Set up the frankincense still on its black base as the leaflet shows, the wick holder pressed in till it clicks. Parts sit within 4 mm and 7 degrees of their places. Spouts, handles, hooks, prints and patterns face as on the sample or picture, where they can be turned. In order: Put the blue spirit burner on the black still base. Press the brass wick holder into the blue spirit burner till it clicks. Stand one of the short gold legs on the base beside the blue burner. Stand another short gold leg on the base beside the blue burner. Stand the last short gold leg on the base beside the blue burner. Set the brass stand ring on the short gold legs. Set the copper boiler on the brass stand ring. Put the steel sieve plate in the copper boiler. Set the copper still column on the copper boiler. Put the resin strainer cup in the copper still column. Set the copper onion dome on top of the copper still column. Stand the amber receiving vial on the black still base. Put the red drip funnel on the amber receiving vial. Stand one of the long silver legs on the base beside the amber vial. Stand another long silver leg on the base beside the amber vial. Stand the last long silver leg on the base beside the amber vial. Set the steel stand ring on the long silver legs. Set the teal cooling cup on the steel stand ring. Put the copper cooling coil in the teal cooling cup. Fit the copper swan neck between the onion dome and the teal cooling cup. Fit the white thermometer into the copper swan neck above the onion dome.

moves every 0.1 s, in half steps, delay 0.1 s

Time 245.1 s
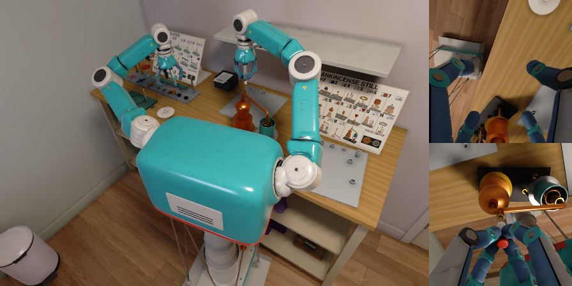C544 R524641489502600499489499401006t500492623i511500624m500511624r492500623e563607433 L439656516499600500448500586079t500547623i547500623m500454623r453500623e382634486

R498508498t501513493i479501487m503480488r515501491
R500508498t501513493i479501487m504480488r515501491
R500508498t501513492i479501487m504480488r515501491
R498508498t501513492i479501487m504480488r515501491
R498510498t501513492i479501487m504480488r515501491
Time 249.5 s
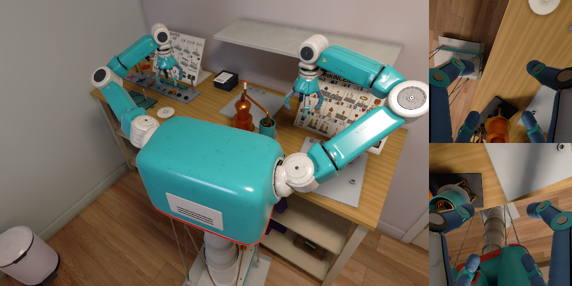C544 R571646437501600499489500401080t500453623i547500624m500546623r454500623e616608384 L439656516499600500448500586079t500547623i547500623m500454623r453500623e382634486

R508502489
hold
hold
hold
hold
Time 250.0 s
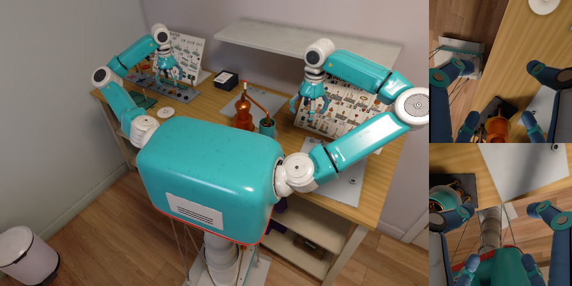C544 R574647434502600499489499401080t500453623i547500624m500546623r454500623e618609381 L439656516499600500448500586079t500547623i547500623m500454623r453500623e382634486

hold
hold
hold
hold
hold
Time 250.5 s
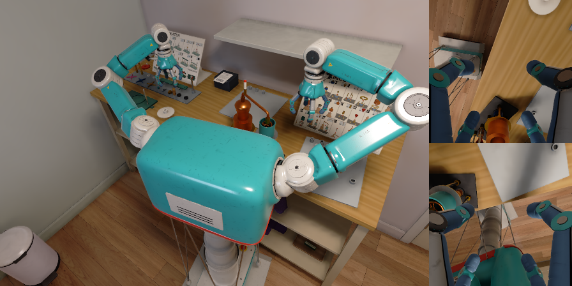C544 R574647434502600499489499401080t500453623i547500624m500546623r454500623e618609381 L439656516499600500448500586079t500547623i547500623m500454623r453500623e382634486

done
